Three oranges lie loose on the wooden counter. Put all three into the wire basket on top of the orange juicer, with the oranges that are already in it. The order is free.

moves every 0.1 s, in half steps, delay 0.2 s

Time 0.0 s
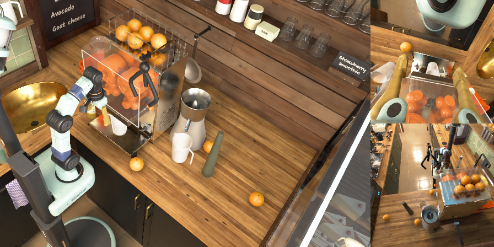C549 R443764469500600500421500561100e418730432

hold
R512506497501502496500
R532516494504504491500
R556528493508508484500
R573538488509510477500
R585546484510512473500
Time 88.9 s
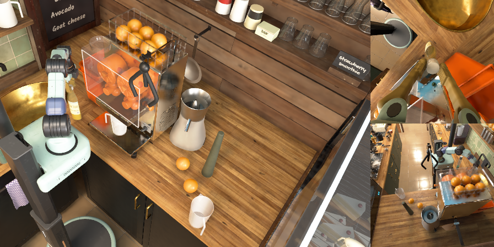C549 R398786530497600508514493599025e408709478

R502508500
R502510500
R502510500
R500510498500500500521
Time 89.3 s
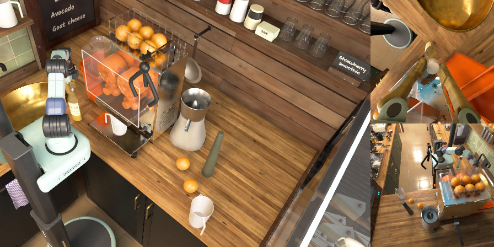C549 R398789530497600507514493599025e408710478

hold
R500500500
hold
hold
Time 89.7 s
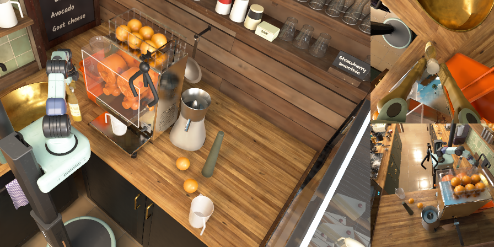C549 R398790529497600508514493599033e408711479

hold
R501498498
hold
hold
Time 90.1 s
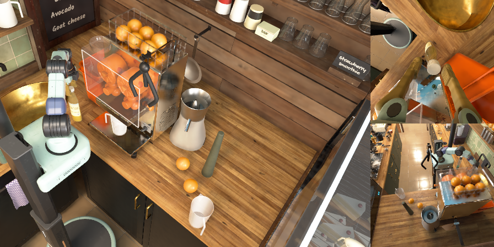C549 R398790530497600507514493599047e408711479

hold
R502504500501498487500
R506508499502496475500
R506508499501496471500
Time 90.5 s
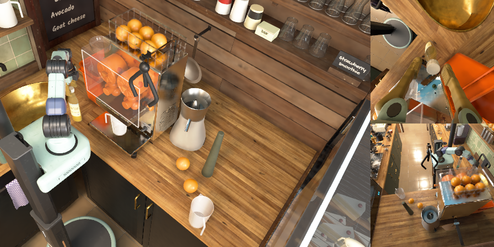C549 R398790530498600508514493599047e408711479

R506508499501496471500
R506508499503496468500
R508508500503494468500
R508506500501494471500
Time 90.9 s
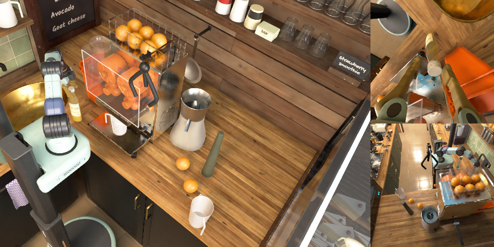C549 R399792529519598509509489599047e403714479

R506506501502496475500
R504504499502498481500
R504502499501498485500
hold
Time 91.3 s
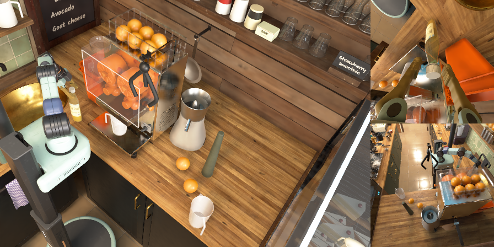C549 R401793530538592511503486599047e397719479

hold
R500500500
R500500500500500500460
R500500500500500500460
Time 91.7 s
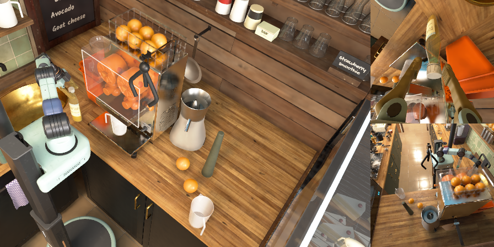C549 R401793529542590512502486599047e395722479

R500500500500500500460
hold
R500500498500500500460
hold
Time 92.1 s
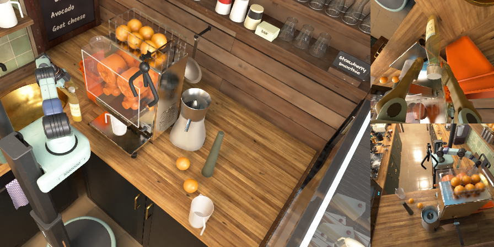C549 R401793530542590512502486599030e395722479

hold
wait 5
R500502502
hold
hold
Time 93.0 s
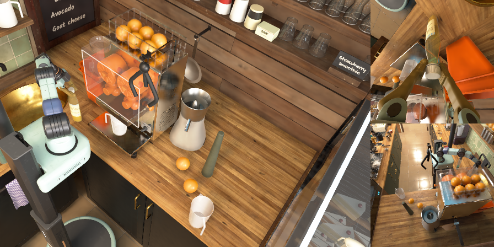C549 R401793529542590511502487599020e395722479

R486492493501500498500
R472478486503500495500
R464456480503502495500
R468440479499502496500
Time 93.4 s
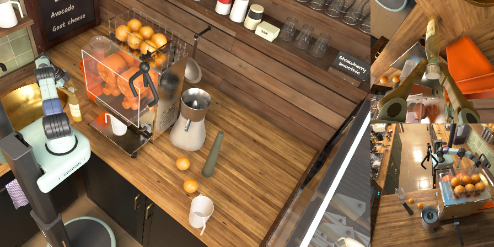C549 R400793529543590512502486599020e394722478

R499440488493504498500
R536456506489504498500
R559498523492504500500
R564536534496500499500
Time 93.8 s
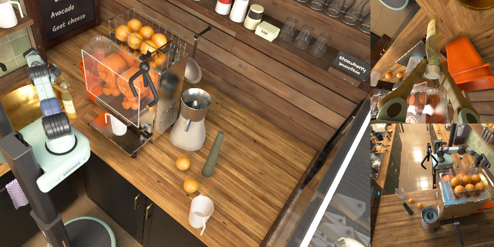C549 R395782525546588510503487599020e391718476

R560546537500498500500
R552536535504496499500
R542522527506496499500
R531512519506496499500
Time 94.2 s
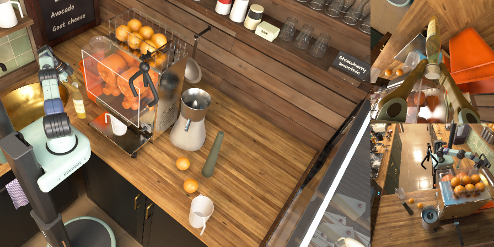C549 R407786531546589505504492600020e398726481

R519504510
hold
hold
hold
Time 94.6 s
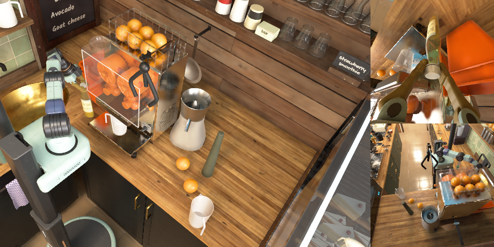C549 R414790536546588509501489599020e401730482

hold
hold
hold
R499496496
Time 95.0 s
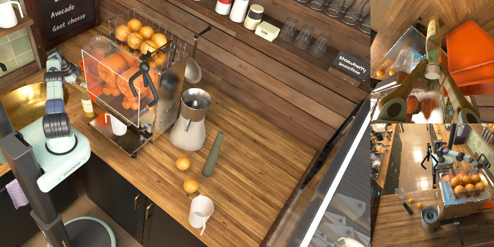C549 R414790536546588509501489599020e401730482

hold
hold
hold
R502500500
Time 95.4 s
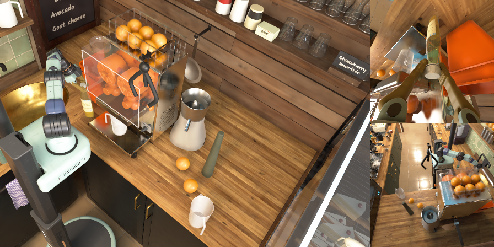C549 R414790536546588509501489599020e401728482

R504502501498496500500
R507504502498492500500
R507504504498492500500
R507504504498492500500
R507504502498492500500
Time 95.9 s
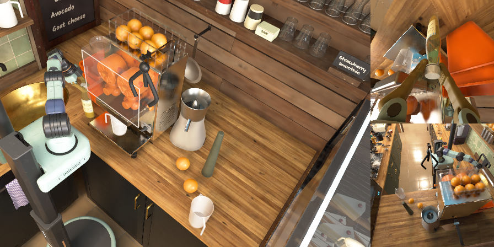C549 R415791536546589510499490599020e401729482

R507504502498494500500
R504506499
R500508500500498500500
R500510498
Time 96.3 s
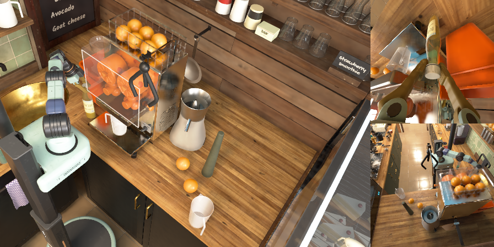C549 R416792537545589511493492599020e402729482

R500498498
hold
hold
hold
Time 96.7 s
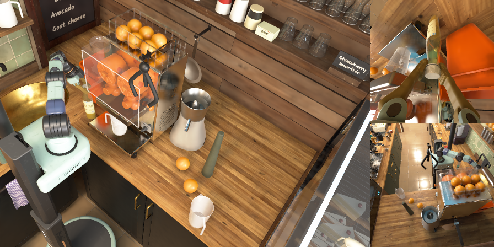C549 R416793537545589511492491599020e402729482

hold
hold
R500500498500500500524
hold
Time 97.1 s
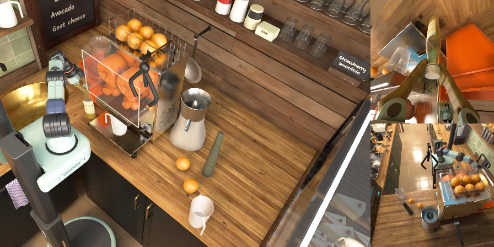C549 R416793537545589511492492599020e403729482

hold
hold
hold
hold
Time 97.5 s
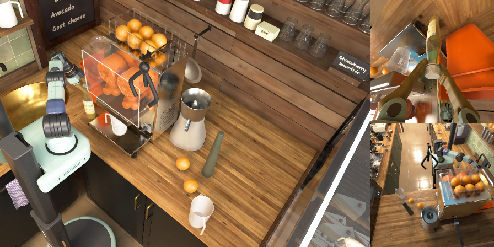C549 R416793537545589511492492599020e402729482

hold
hold
hold
hold
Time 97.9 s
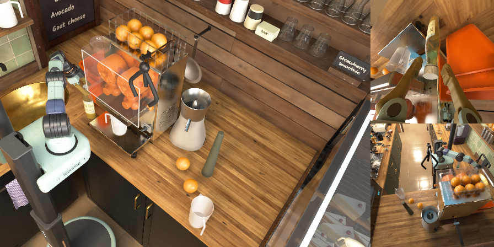C549 R416793537545589511492492599044e402729482

R492482500
R481464498
R471454493500496500500
R470452487498490500500
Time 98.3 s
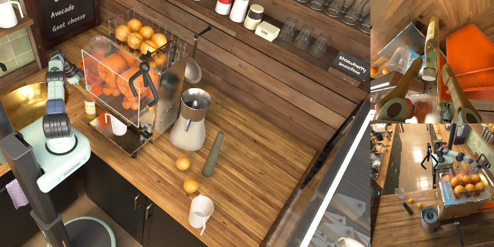C549 R416792537545589511492492599044e402729482

R471460482495480503500
R476472477493472504540
R481478474493468506540
R487478470493464506540
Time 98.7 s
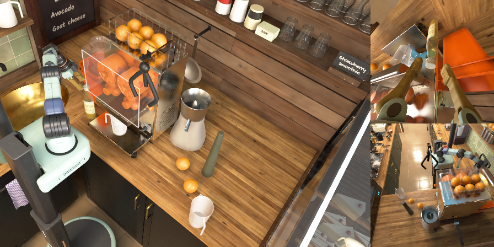C549 R409782535543589513485493599044e400719480

R495478464493464506540
R507478459493464506540
R520480454493464506530
R531482449491464504500
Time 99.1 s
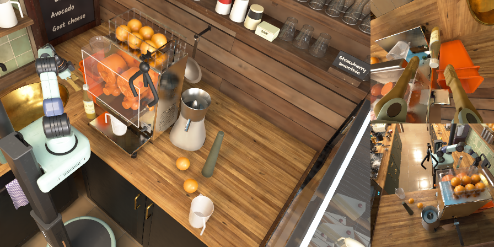C549 R406778529535592519461496592070e401704473

R544486442488464503500
R553488438488464501500
R561490436488464501500
R564490433487466499500
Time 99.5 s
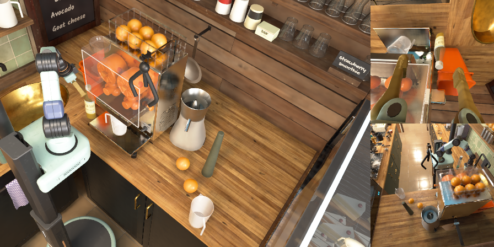C549 R412774519526594522437499578100e407691463

R566494433487468499500
R566496434487470497500
R565498437486472495500
R563500439488474495500
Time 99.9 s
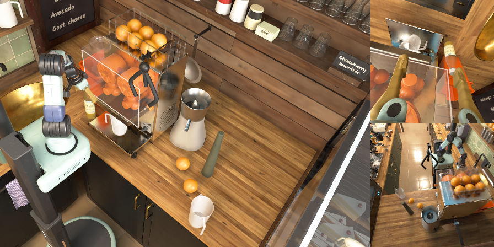C549 R425771505520596522419503559100e415684452

R562502440488474495500
R562504440488476495500
R559506438488476495500
R557506439488476495500
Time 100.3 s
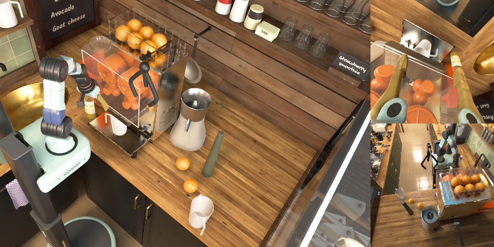C549 R438771493518597519409509541100e419681444

R556506441488478493500
R556508441488478493500
R554508442488476493500
R554508444488476493500
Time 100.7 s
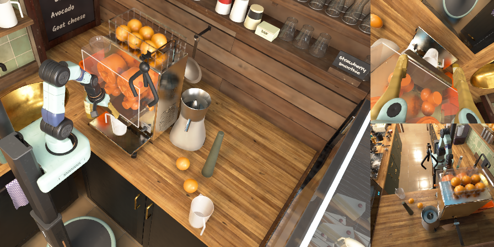C549 R449772480518597516404514524100e421680439

R555510446488476493500
R557512447488476493500
R559512447487476491500
R563512446487474491500
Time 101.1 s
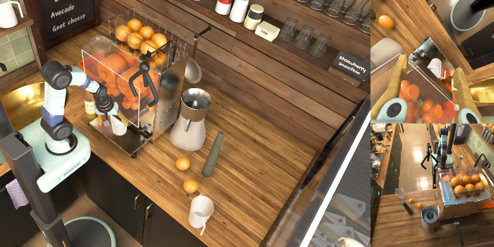C549 R460774469520597513402519505100e424680437

R565514447487472491500
R570516448487472489500
R574516449487470487500
R576518451485468487500
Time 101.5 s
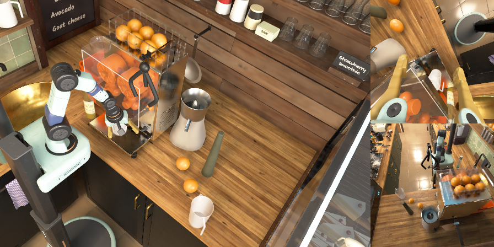C549 R473777458523597510404525484100e430681437

R578520450485468487500
R581522452484468485500
R581522453484470483500
R580522456484470483500
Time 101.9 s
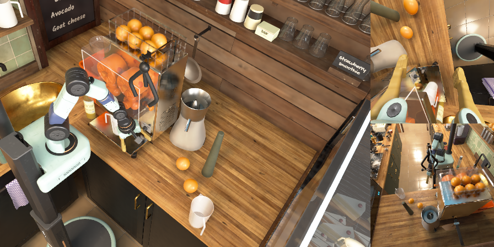C549 R488781449530595507413530460100e440684436

R578522458482470484500
R577522461482470484500
R578520465482470484500
R579518469482470484500
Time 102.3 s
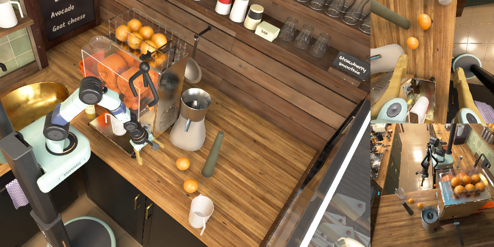C549 R505785440539592504428533439100e450691434

R578514473480470484500
R579512479480470484500
R579508487482470484500
R579506493482470486500
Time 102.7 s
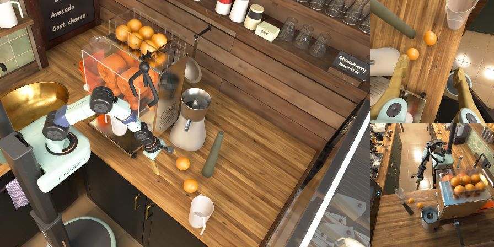C549 R520789435548588502448530420100e459698432

R574502500484474485500
R563500507487478487500
R550500511489482490500
R535500510492486494500
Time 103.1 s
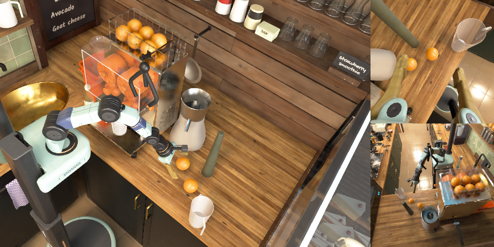C549 R537790433556583502469523408100e465707431

R518500506495492495500
R505500503
hold
hold
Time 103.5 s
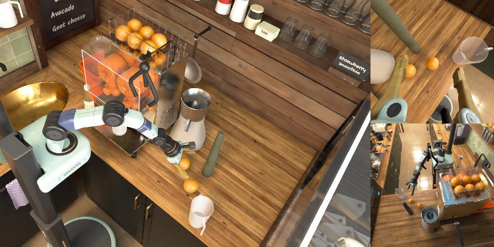C549 R544789435560580503480519404100e467713432

hold
hold
R500502500
R500502502
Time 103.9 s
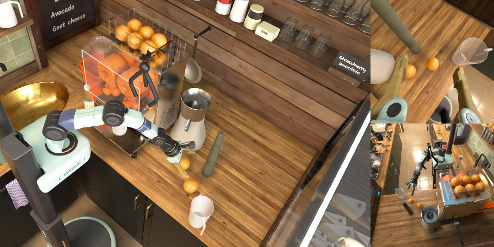C549 R544789435561579503480519404100e467713432

hold
hold
hold
R500502500
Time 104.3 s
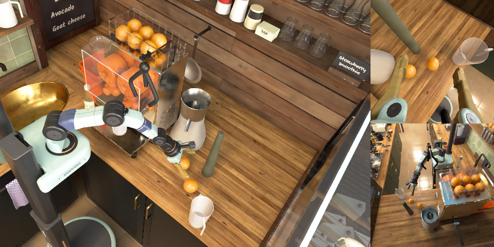C549 R544789435561579503480519404100e467713432

R500508500e500508498
R500520500e500520498
R500532500e500534498
R500544500e500544498
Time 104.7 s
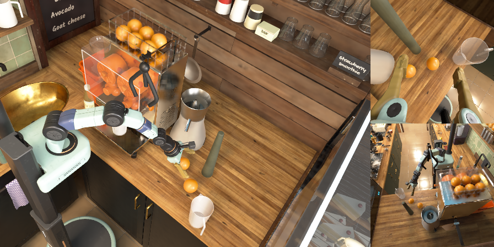C549 R544790435561579503480519404100e467713432

R500554500e502552500
R500558500e504554499
R502552500e502550500
R502544500e500544498
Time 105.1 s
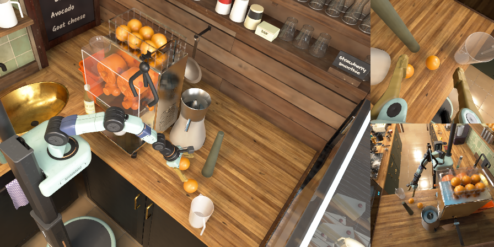C549 R544799435561579503480519404100e467722432

R500540500e500542498
R500542500e500542498
R500542500e500542498
R500542500e500542498
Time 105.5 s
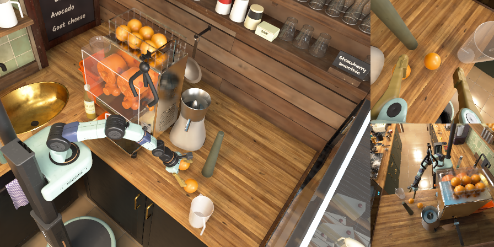C549 R545810435561579503480519404100e468732432

R500542500e500542498
R500540500e500540498
R500536500e500538498
R500528500e496532499
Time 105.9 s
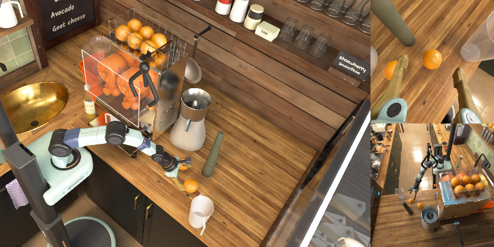C549 R545819435561579503480519404100e468741432

R500516500
hold
hold
hold
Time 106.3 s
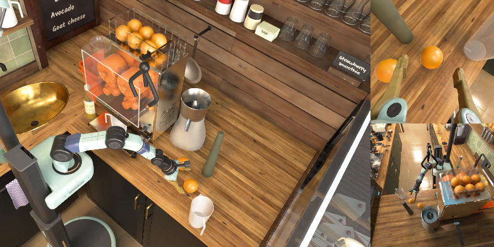C549 R545824435561579503480519404100e467748432

hold
R515526503
R532550505
R538558505
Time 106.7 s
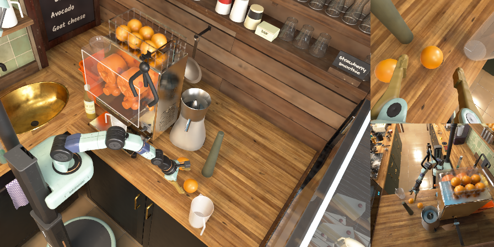C549 R545825435561579503480519404100e467748432

R536552504500498500460
R526538504
R515524503
R507512502
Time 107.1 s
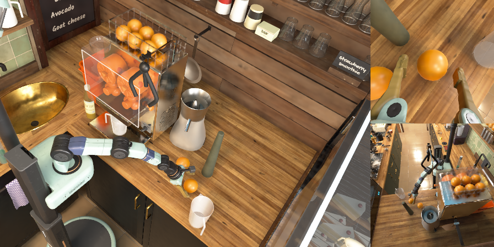C549 R552836436560580503480518404100e471764432

hold
hold
hold
hold
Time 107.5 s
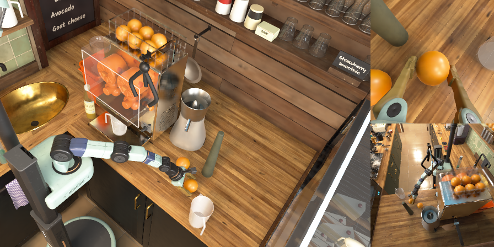C549 R554839437560580503480518404066e471771432

hold
R500498500500500500495
hold
R500492500
R500480498e500478498
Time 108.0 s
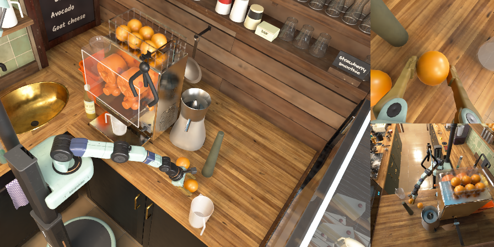C549 R554838437561580503480519404065e471771432

R500466498e500462500
R498456500e500454500
R498456500e500454500
R500460500e500460500
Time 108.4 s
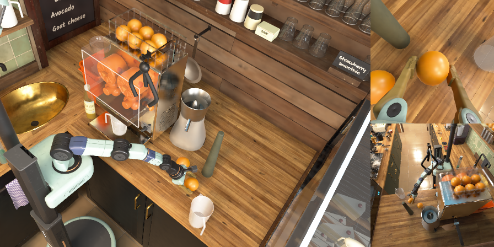C549 R554833436561580503480519404065e471767432

R500464500e500464500
R500466500e500466500
R498466500e500464500
R498462500e500462500
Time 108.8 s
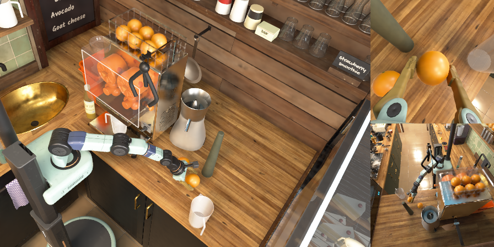C549 R554825437560580503480519404065e471758432

R500456500e500456500
R500458500e500458500
R500464500e500462498
R500468500e500466500
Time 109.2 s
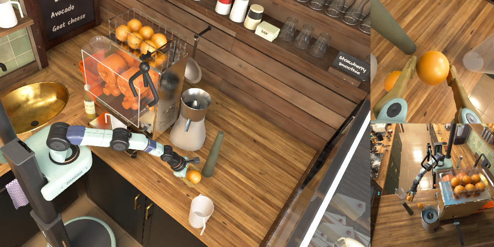C549 R554817437561580503480519404065e471750432

R500464500e500464500
R500464500e500464500
R500466498e500466500
R500468498e500466498
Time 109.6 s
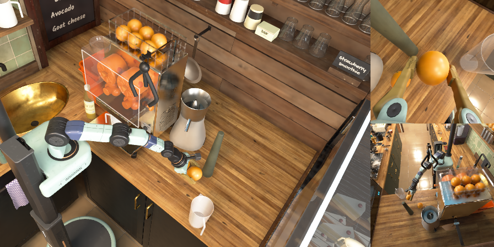C549 R554809437561580503480519404065e471743432

R500472500e500470500
R498484500e500484500
hold
hold
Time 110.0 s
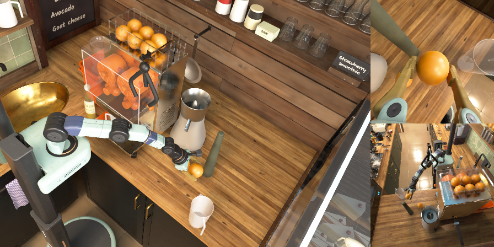C549 R554804436560580503480519404065e471736432

hold
hold
R493478489501500504500
R482458478500502508500
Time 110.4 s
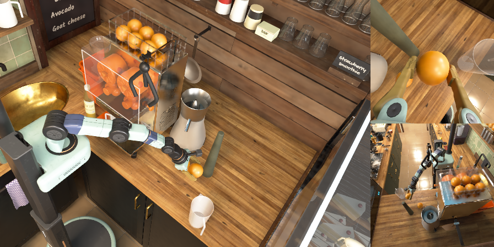C549 R554804437560580503480519404065e471736432

R469436466497502513500
R458424463496502515500
R447414461496502517500
R440410465496502515500
